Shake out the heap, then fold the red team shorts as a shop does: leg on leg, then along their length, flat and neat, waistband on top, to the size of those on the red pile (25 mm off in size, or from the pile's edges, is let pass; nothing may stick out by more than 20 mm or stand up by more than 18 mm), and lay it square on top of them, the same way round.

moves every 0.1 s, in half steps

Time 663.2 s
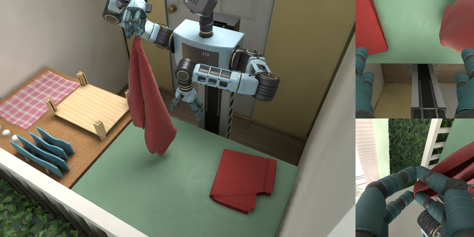C547 R448646496480558421514582556000t519497631i519506632m481507630r481492630e415663578 L496725470500600500414500551112t519566631i519434631m481434631r481566631e570683458

hold
hold
hold
hold
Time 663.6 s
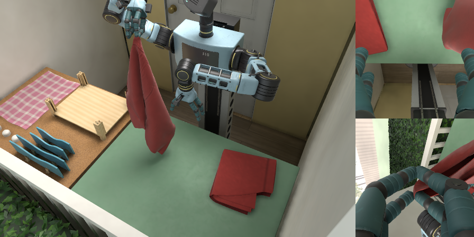C547 R448646496480558421514582556000t519497631i519506632m481507630r481492630e415663578 L496725470500600500414500551112t519566631i519434631m481434631r481566631e570683458

hold
hold
hold
hold
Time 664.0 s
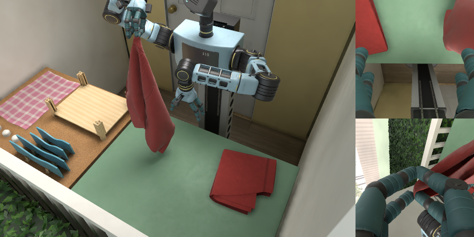C547 R448646496480558421514582556000t519497631i519506632m481507630r481492630e415663578 L496725470500600500414500551112t519566631i519434631m481434631r481566631e570683458

hold
hold
hold
hold
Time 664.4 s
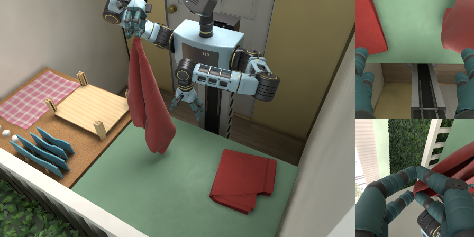C547 R448646496480558421514582556000t519497631i519506632m481507630r481492630e415663578 L496725470500600500414500551112t519566631i519434631m481434631r481566631e570683458

hold
hold
hold
hold
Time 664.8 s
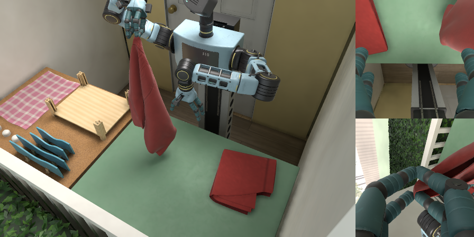C547 R448646496480558421514582556000t519497631i519506632m481507630r481492630e415663578 L496725470500600500414500551112t519566631i519434631m481434631r481566631e570683458

hold
hold
hold
hold
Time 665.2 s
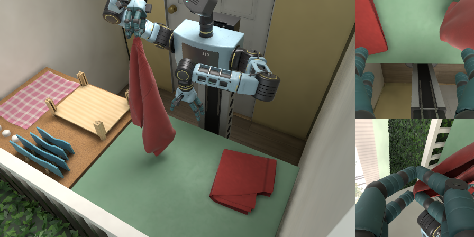C547 R448646496480558421514582556000t519497631i519506632m481507630r481492630e415663578 L496725470500600500414500551112t519566631i519434631m481434631r481566631e570683458

hold
hold
hold
hold
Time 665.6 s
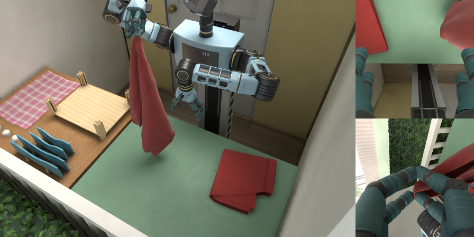C547 R448646496480558421514582556000t519497631i519506632m481507630r481492630e415663578 L496725470500600500414500551112t519566631i519434631m481434631r481566631e570683458

hold
hold
hold
hold
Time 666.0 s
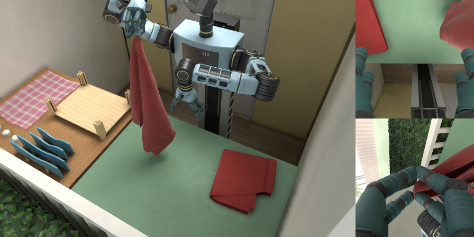C547 R448646496480558421514582556000t519497631i519506632m481507630r481492630e415663578 L496725470500600500414500551112t519566631i519434631m481434631r481566631e570683458

hold
L503500503504494501500t500492500i500508500m500508500r500492500
L504500501507490504500t500488500i500512500m500512500r500488500
L507502502513480507500t500489500i500511500m500511500r500489500
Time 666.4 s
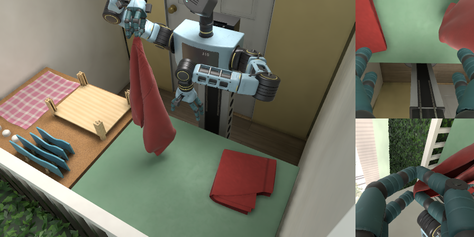C547 R448646496480558421514582556000t519497631i519506632m481507630r481492630e415663578 L496725471500600502413499549102t519559631i519441632m481441632r481560631e571684458

L510502502517474509500t500494501i500510502m500510502r500490502
L511504503522468509500t500498500i500503500m500503500r500497500
L511504503527462510500t500493501i500510501m500510501r500490501
L511504503528460512500t500500499i500499499m500499499r500501499
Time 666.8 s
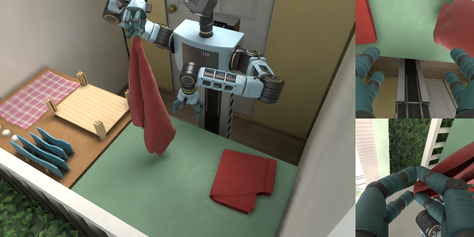C547 R448646496480558421514582556000t519497631i519506632m481507630r481492630e415663578 L497726471494599512407490535086t519551632i519450632m481450632r481551632e575686457

L513504502529458513500t500495500i500507500m500507500r500493500
L514504503529458513500t500503499i500496499m500496499r500504499
L514504503529456513500i500496499m500496499r500504499
L513506504529456513500
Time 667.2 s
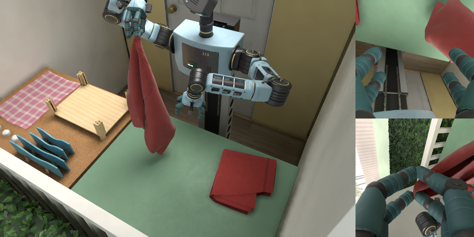C547 R448646496480558421514582556000t519497631i519506632m481507630r481492630e414663578 L498727471483595524403480510085t519551631i519450632m481450632r481550632e583690457

L513506504528456512500
L513506504528458512500
L514506503528458512500
L514506503529458513500
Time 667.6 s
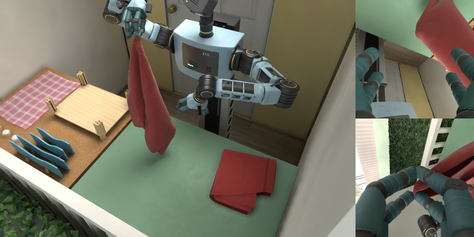C547 R448646496480558421514582556000t519497631i519506632m481507630r481492630e415663578 L500728472470590533405474484089t519553631i519448631m481448631r481553631e591694458

L513506504529458513500
L513504504529458513500
L513504504529458513500
L513504504529456513500
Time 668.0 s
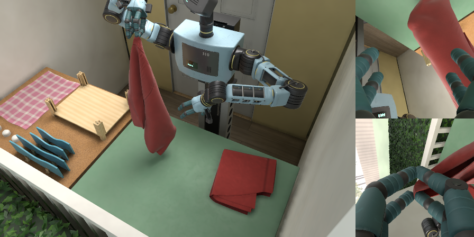C547 R448646496480558421514582556000t519497631i519506632m481507630r481492630e415663578 L501729472456581538413472459089t519553631i519447631m481447631r481553631e600698462

L513506504529456513500
L513506504529456513500
L511506506529458513500
L513506507528458512500
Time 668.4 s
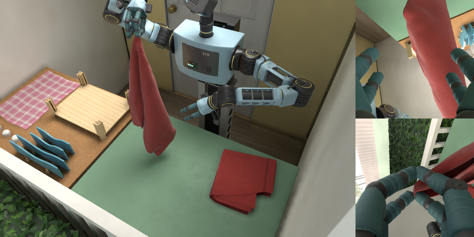C547 R448646496480558421514582556000t519497631i519506632m481507630r481492630e414663578 L503729473441571538428475435089t519553631i519447631m481447631r481553631e610701467

L513506507528458512500
L511506506525460512500
L511504506525464512500
L508504506520472509500
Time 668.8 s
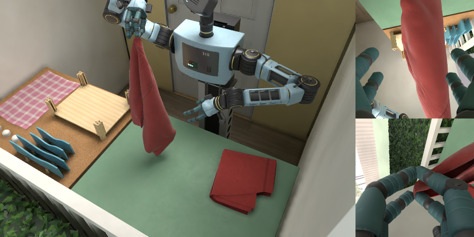C547 R448646496480558421514582556000t519497631i519506632m481507630r481492630e414663578 L504730473429562533446481418089t519553631i519447631m481447631r481553631e617704473

L507502504515478507500
L504502504510486504500
hold
hold
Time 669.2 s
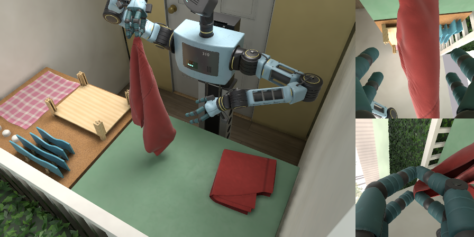C547 R448646496480558421514582556000t519497631i519506632m481507630r481492630e414663578 L505731474424557530455486412089t519553631i519447631m481447631r481553631e621704476

hold
hold
hold
hold
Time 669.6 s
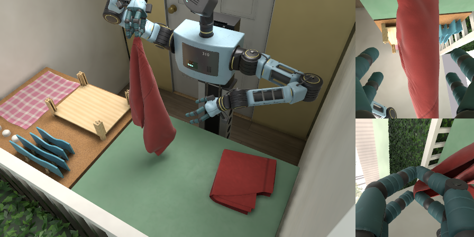C547 R448646496480558421514582556000t519497631i519506632m481507630r481492630e414663578 L505731474424557530455486412089t519553631i519447631m481447631r481553631e621704476

L501498504
hold
hold
hold
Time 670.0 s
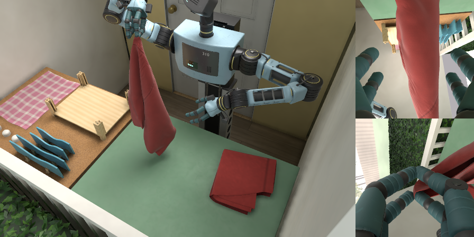C547 R448646496480558421514582556000t519497631i519506632m481507630r481492630e414663578 L505730474424557530455486412089t519553631i519447631m481447631r481553631e621704477

hold
hold
hold
hold
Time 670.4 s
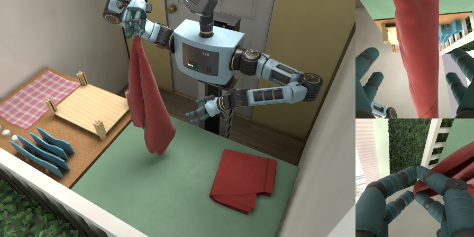C547 R448646496480558421514582556000t519497631i519506632m481507630r481492630e414663578 L505730474424557530455486412089t519553631i519447631m481447631r481553631e621704477

hold
hold
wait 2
R500498503497502497500
R500498503497504494500
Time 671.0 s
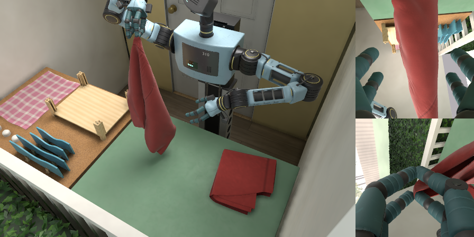C547 R448646496480558421514582556000t519497631i519506632m481507630r481492630e414663578 L505730474424557530455486412089t519553631i519447631m481447631r481553631e621704477

R500498500496506493500
R500498500496508490500
R500498500496510487500
R500498500497510486500
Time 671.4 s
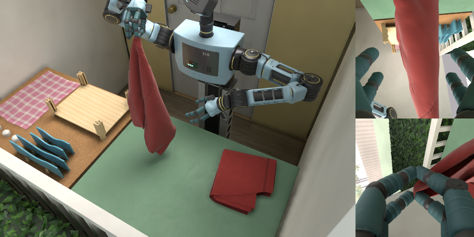C547 R448646495480557420520582554000t519497631i519506632m481507630r481492630e414663578 L505730474424557530455486412089t519553631i519447631m481447631r481553631e621704477

R497498500496512484500
R497498500495512483500
R497498497493514482500
R497498497493514479500
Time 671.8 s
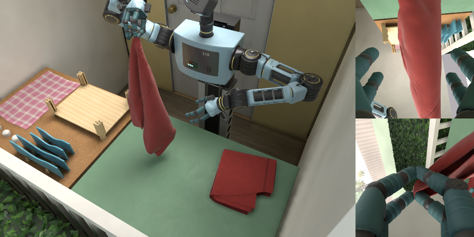C547 R447646495480557421531581550000t519497631i519506632m481507630r481492630e414663578 L505730474424557530455486412089t519553631i519447631m481447631r481553631e621704477

R497498497493516479500
R497498497493518476500
R497498497492518474500
R497498497493520473500
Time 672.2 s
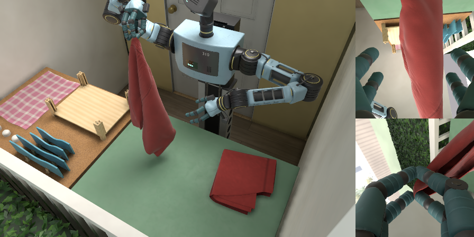C547 R447646494480557420545578544000t519497631i519506632m481507630r481492630e414663577 L505730474424557530455486412089t519553631i519447631m481447631r481553631e621704477

R496498496492520472500e503496503
R496498496492522469500
R496496496491522467500
R496498496491524467500
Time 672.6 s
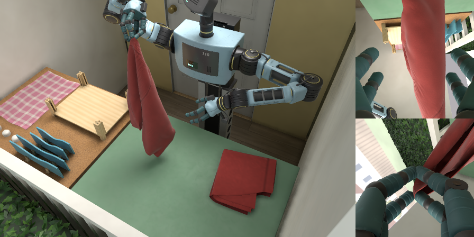C547 R446646493480557420561571535000t519497631i519506632m481507630r481492630e415662577 L505730474424557530455486412089t519553631i519447631m481447631r481553631e621704477

R494498494489524466500
R494498494491526464500
R494498494491526464500
R494498494491524464500
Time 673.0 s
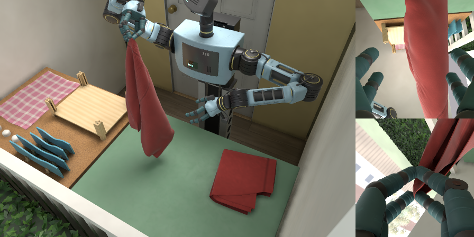C547 R445646491480557420578559522000t519497631i519506632m481507630r481492630e415662577 L505730474424557530455486412089t519553631i519447631m481447631r481553631e621704477

R494498494489524466500
R494498494489524466500
R494498494491526464500m500469478
R494498494491526464500
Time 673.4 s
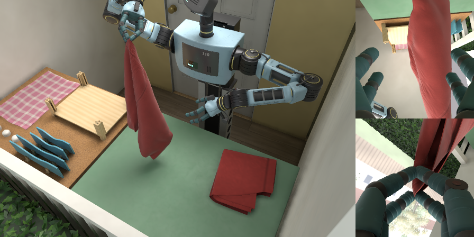C547 R444646490480557420589544509000t519497631i519506632m481507630r481493630e415663576 L505730474424557530455486412089t519553631i519447631m481447631r481553631e621704477

R496496493491524464500
R497496494491524467500
R496496496491524467500
R496498496489526466500
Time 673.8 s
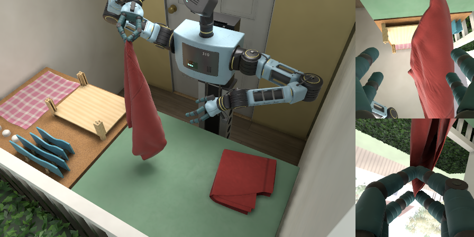C547 R443645488480557420596527495000t519497631i519506632m481507630r481493630e415662576 L505730474424557530455486412089t519553631i519447631m481447631r481553631e621704477

R494498494491526464500
R494498494491524464500
R494498494491524467500
R496498496491522467500
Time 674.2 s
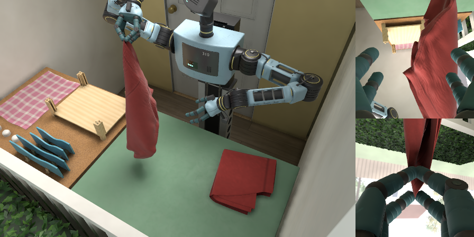C547 R442645487480557421598508480000t519497631i519506632m481507630r481493630e415663575 L505730474424557530455486412089t519553631i519447631m481447631r481553631e621704477

R496498496491522470500
R496498496491520470500e501496501
R496498496492520472500
R497498497493520473500
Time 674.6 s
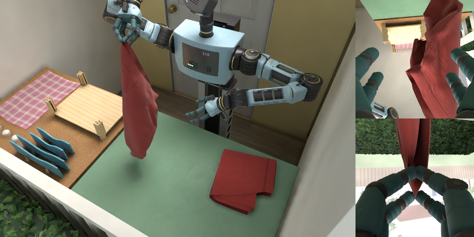C547 R441645485480557420595491469000t519497631i519506632m481507630r481493630e415662575 L505730474424557530455486412089t519553631i519447631m481447631r481553631e621704477

R497498497493518476500
R497498497493516476500
R497498497493514479500
R497498497495514480500
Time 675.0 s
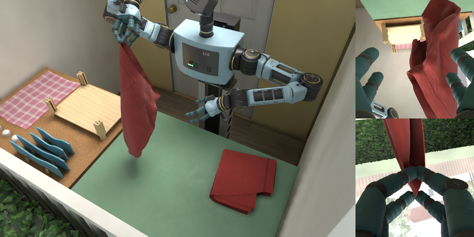C547 R441645484480557420589477461000t519497631i519506632m481507630r481493630e415662575 L505731474424557530455486412089t519553631i519447631m481447631r481553631e621704477

R497498500495514483500
R497498500496512484500
R499498501495510486500
R500496500496510487500
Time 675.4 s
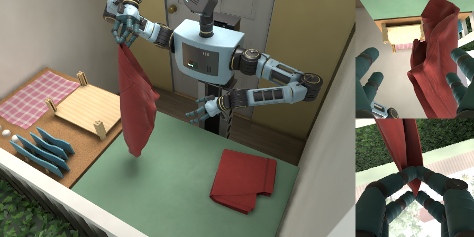C547 R440645484480557421584469456000t519497631i519506632m481507630r481493630e415662574 L505730474424557530455486412089t519553631i519447631m481447631r481553631e621704477

R500498500495508489500
R500498500496506490500
hold
hold
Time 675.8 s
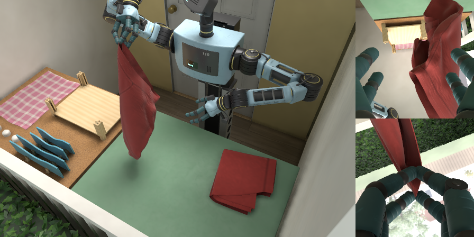C547 R440645483480557420580463453000t519497631i519506632m481507630r481493630e415662574 L505730474424557530455486412089t519553631i519447631m481447631r481553631e621704477

hold
R501498504500502500500
hold
hold
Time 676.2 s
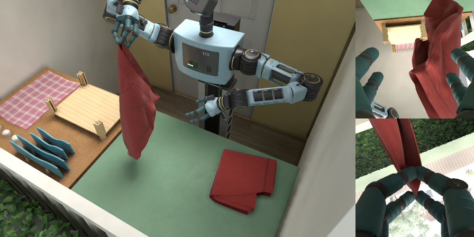C547 R440645483480557420580463453000t519497631i519506632m481507630r481493630e415662574 L505730474424557530455486412089t519553631i519447631m481447631r481553631e621704477

R501498504500500500500
hold
hold
hold
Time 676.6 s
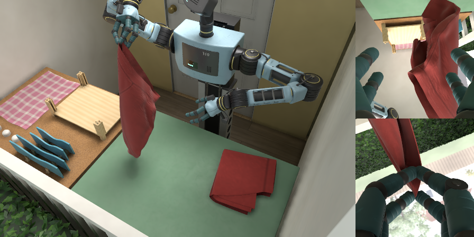C547 R440645483480557420580463453000t519497631i519506632m481507630r481493630e415662574 L505730474424557530455486412089t519553631i519447631m481447631r481553631e621704477

hold
hold
hold
hold
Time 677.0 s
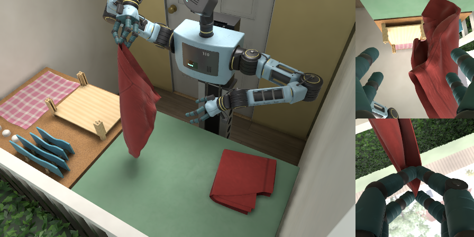C547 R440645483480557420580463453000t519497631i519506632m481507630r481493630e415662574 L505730474424557530455486412089t519553631i519447631m481447631r481553631e621704477

hold
hold
hold
hold
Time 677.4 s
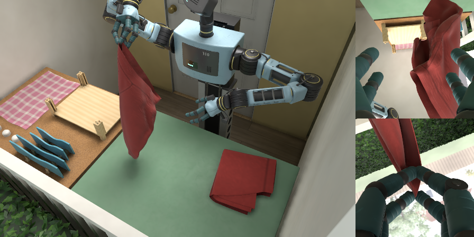C547 R440645483480557420580463453000t519497631i519506632m481507630r481493630e415662574 L505730474424557530455486412089t519553631i519447631m481447631r481553631e621704477

hold
hold
hold
hold
hold
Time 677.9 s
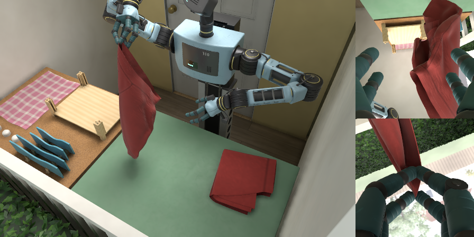C547 R440645483480557420580463453000t519497631i519506632m481507630r481493630e415662574 L505730474424557530455486412089t519553631i519447631m481447631r481553631e621704477

hold
hold
hold
hold
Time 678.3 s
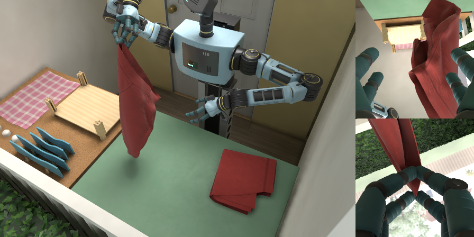C547 R440645483480557420580463453000t519497631i519506632m481507630r481493630e415662574 L505730474424557530455486412089t519553631i519447631m481447631r481553631e621704477

hold
hold
hold
hold
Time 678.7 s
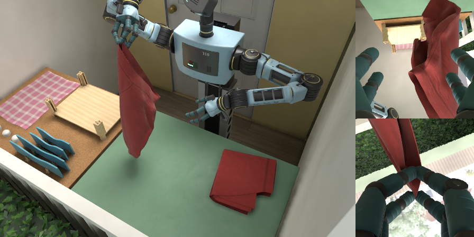C547 R440645483480557420580463453000t519497631i519506632m481507630r481493630e415662574 L505730474424557530455486412089t519553631i519447631m481447631r481553631e621704477

hold
hold
hold
hold
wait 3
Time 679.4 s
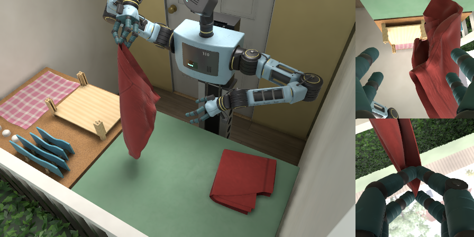C547 R440645483480557420580463453000t519497631i519506632m481507630r481493630e415662574 L505730474424557530455486412089t519553631i519447631m481447631r481553631e621704477

R500496503 L497496503500498500500t500488500i500512500m500512500r500488500
R499496501 L493494504501496501500
R496498501 L487492507501494501500t500488500i500512500m500512500r500488500
R496498501 L486492508501492504500t500488500i500511500m500511500r500488500
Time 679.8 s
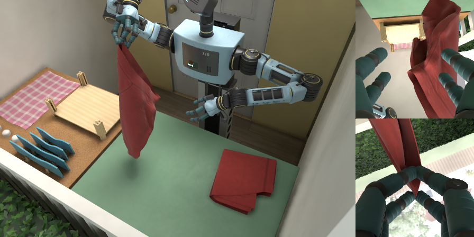C547 R440645483480557420580463453000t519497631i519506632m481507630r481493630e415662574 L504730474423557529457486411064t519539631i519459631m481459631r481541631e621704476

R494498500 L481490510501492504500t500488500i500512500m500512500r500488500
R494498500 L479488510503490503500t500488500i500512500m500512500r500488500
R494498497 L474488511503488503500t500495500i500506500m500506500r500495500
R493498498 L472486511503486503500t500496500i500505500m500505500r500495500
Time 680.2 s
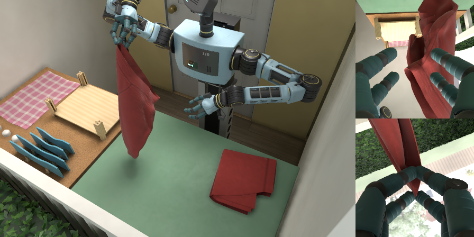C547 R439645482480557420580463453000t519497631i519506632m481507630r481493630e415662574 L500728475420555525462487408041t519527631i519470631m481470631r481530631e619704475

R492498497 L470484512504484504500i500504499m500504499r500496499
R492498497 L466482514504482504500t500493499i500510498m500510498r500489498
R492498497 L463482516506482506500t500498499i500504499m500504499r500496499
R490498496 L459482515504480507500t500501500i500500501m500500501r500500501e473488478
